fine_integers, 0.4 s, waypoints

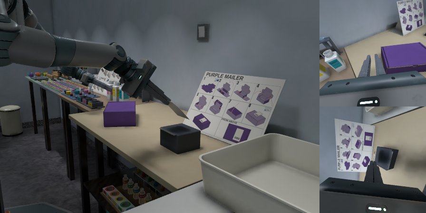R 635 -405 193, 76 19 -62, -60 -15 -78, 0. L 524 249 141, 87 -20 -46, -21 -98 3, 16. Base. Camera 312 -1297 386, 31 92 -22, 95 -32 0
63536,-40480,19275,-18431,14439,-7011,29,52425,24930,14128,25597,-2556,15582,1622,0,0,0

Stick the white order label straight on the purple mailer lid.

63528,-40447,19630,-18433,14448,-6994,0,52389,24913,14162,25610,-2520,15563,1622,-8,-17,-7
